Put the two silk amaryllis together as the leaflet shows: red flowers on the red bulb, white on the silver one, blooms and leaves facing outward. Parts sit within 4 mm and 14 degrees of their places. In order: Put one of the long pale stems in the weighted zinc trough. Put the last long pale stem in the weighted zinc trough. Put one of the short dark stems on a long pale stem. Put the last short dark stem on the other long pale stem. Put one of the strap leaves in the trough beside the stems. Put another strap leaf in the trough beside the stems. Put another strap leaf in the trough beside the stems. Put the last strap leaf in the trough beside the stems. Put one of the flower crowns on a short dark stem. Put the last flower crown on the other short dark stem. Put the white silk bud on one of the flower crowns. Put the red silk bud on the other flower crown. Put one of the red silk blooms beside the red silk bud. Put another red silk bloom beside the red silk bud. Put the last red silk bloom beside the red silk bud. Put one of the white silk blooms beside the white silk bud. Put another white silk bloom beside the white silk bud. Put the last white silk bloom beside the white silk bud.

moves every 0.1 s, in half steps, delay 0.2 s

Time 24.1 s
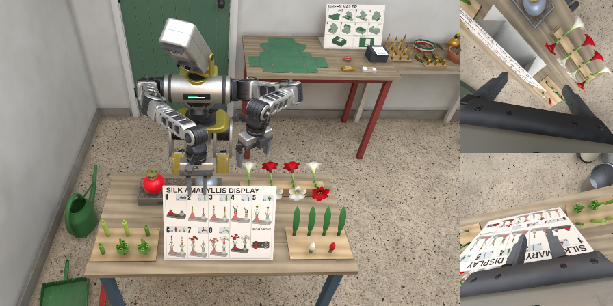C543 R478737451500596471400499496039e433697523 L526721479500600500581500558110e563688537

R459524505506534499500
R435538506508544498500
R411550508510554497500
R400558510511558496500
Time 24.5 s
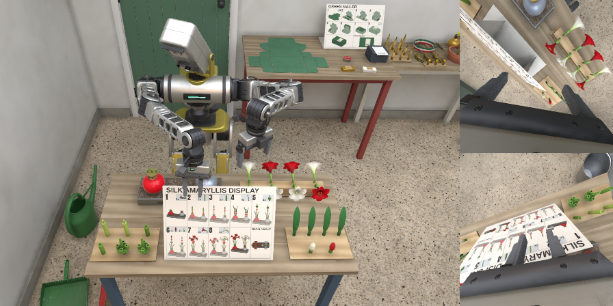C543 R470742452495597475402500518039e427698521 L526721479500600500581500558110e563688537

R396562510511558496500e423508493
R396562510510556494500
R397562509509554495500
R397562509508554493500
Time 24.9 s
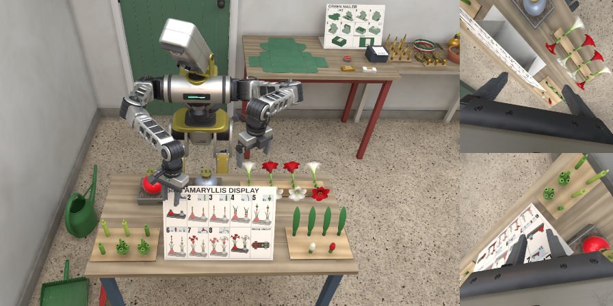C543 R445756454490599487420500561039e410699519 L526721479500600500581500558110e563688537

R400562510507556492500
R400562510507556492500
R402564509507556492500
R403564506504556491500
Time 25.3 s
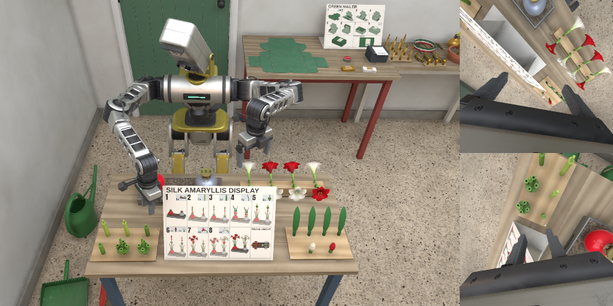C543 R423770456492600496451500587039e395705520 L526721479500600500581500558110e563688537

R413558505503554489500
R429550505501550490500
R455538505501538493500
R476524502500526496500
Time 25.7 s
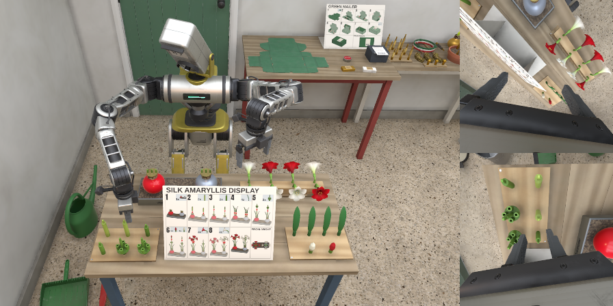C543 R407782457499600500488500599039e384711523 L526721479500600500581500558110e563688537

R491510500499514498500
R497504499500504500500
hold
hold
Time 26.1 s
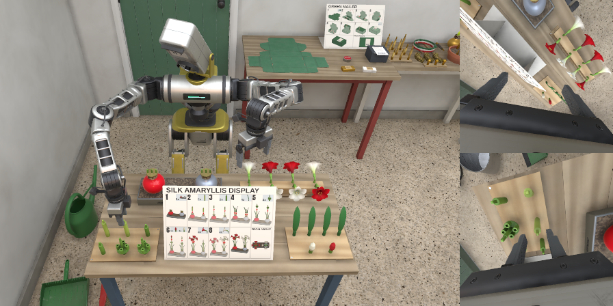C543 R404784457500600500497500600039e382713524 L526721479500600500581500558110e563688537

R503512501
R502526503
R502544503
R501552502500502500500
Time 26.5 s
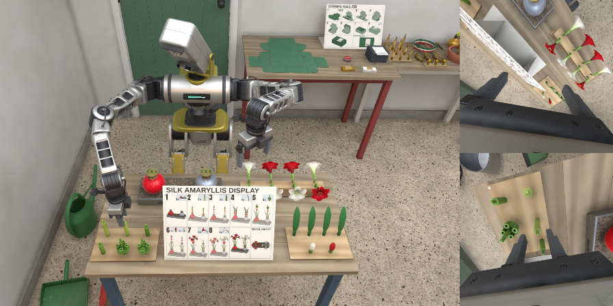C543 R405788457500600500496500600039e382714523 L526721479500600500581500558110e563688537

R501550502
R500540500
R500532500
R500526500
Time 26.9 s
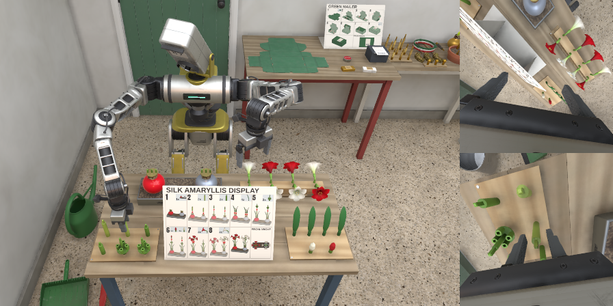C543 R405797457500600500497500600039e383720523 L526721479500600500581500558110e563688537

R500518500
R500512500
hold
hold
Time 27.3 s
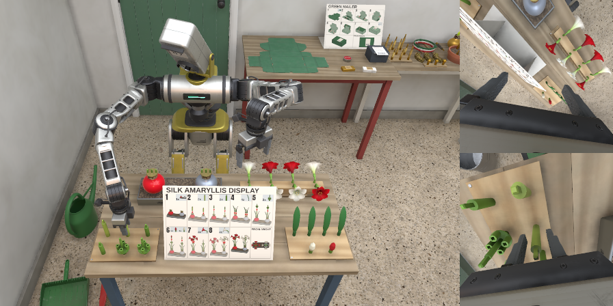C543 R405801457500600500497500600039e384722522 L526721479500600500581500558110e563688537

R500500500500500500460
hold
hold
hold
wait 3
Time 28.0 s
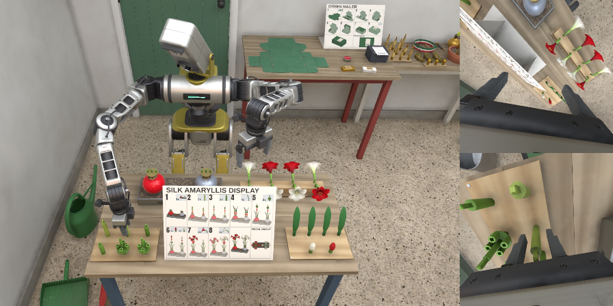C543 R405801457500600500497500600015e384722522 L526721479500600500581500558110e563688537

hold
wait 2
R500486500
R500470500
R502456503e493468504
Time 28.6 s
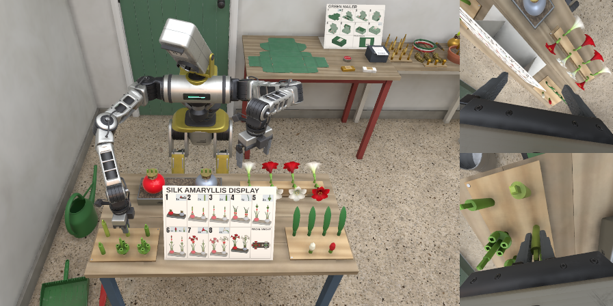C543 R405799457500600500497500600015e384722522 L526722479500600500581500558110e563688537

R506450510
R515442535
R526436563
R533430587
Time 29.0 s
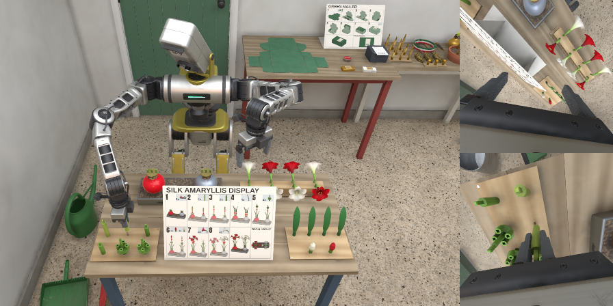C543 R407790461500600500497500600015e380714525 L526722479500600500581500558110e563688537

R537430599
R541434606
R543436606
R544438608e473456542
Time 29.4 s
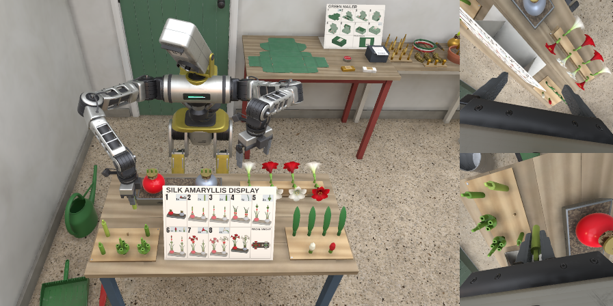C543 R415774483500600499497501600015e369702534 L526722479500600500581500558110e563688537

R543440606e478458539
R539446602e483466535
R535454591503498498500e489472529
R527472570
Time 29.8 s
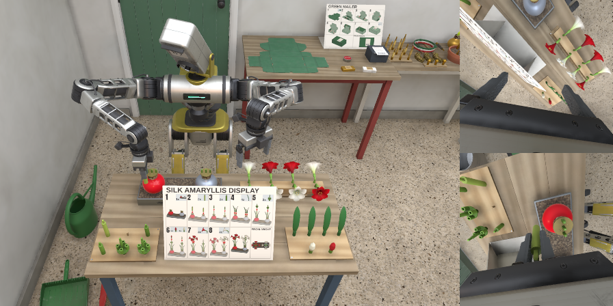C543 R423763503500600499497501600015e364693543 L526721479500600500581500558110e563688537

R520486548502500499500
R512496525
hold
R500500500
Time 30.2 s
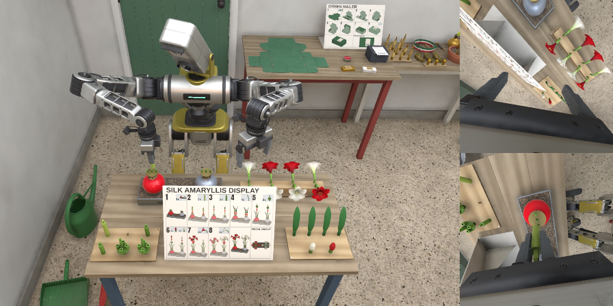C543 R427759514501600500497500600015e363691545 L526721479500600500581500558110e563688537

hold
hold
R491502500
R484506500
R484512500
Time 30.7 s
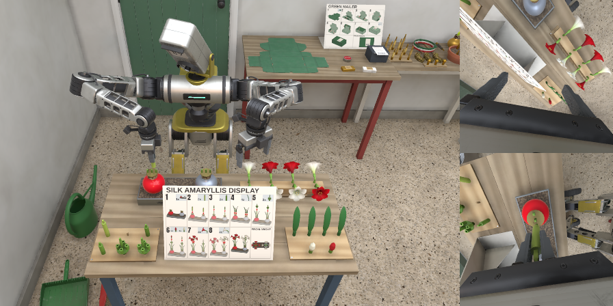C543 R426759514501600500496500600015e363691546 L526722479500600500581500558110e563688537

R491518500
R497522499
R500522500
R500522500
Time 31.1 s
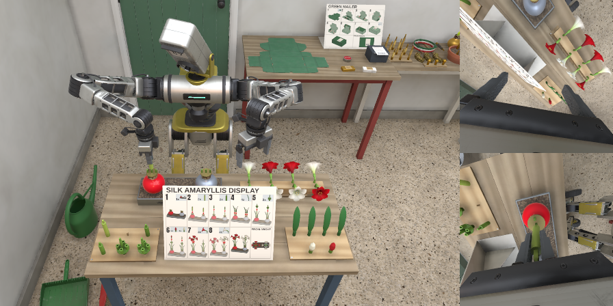C543 R424763514501600500496500600015e361693546 L526721479500600500581500558110e563688537

R500522500
R500518500
R500514500
R500508500
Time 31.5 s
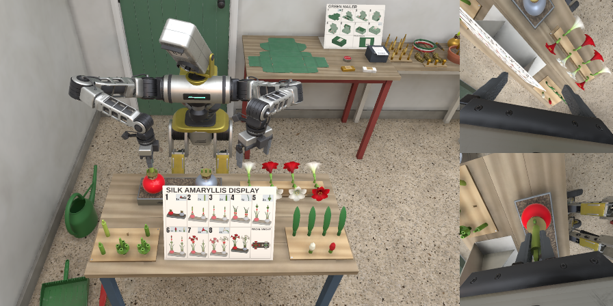C543 R424767514501600500496500600015e361695545 L526722479500600500581500558110e563688537

hold
hold
R500500500500500500521
hold
hold
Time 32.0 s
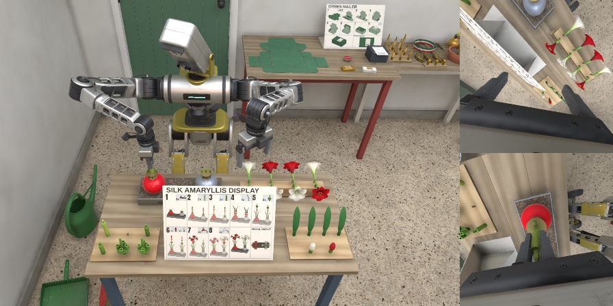C543 R424768514501600500496500600027e361695545 L526721479500600500581500558110e563688537

hold
R500492500
R500478500
R500462500
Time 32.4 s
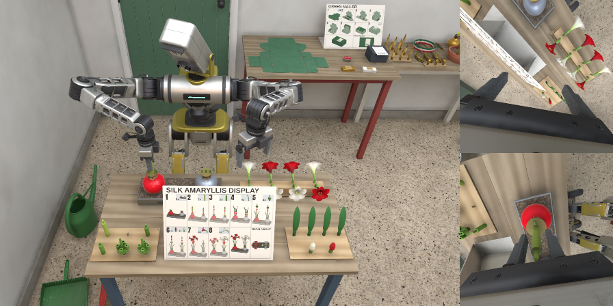C543 R424767514501600500496500600036e361695545 L526722479500600500581500558110e563688537

R500448500
R495446498
R483456494
R463476484
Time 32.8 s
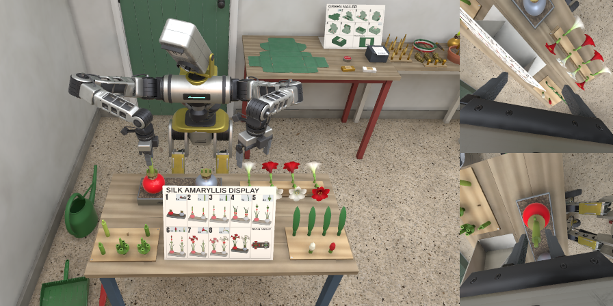C543 R423756514501600500496500600036e361692548 L526721479500600500581500558110e563688537

R440498470e474516524
R424518453500500500504e475522521
R418532436
R424540421
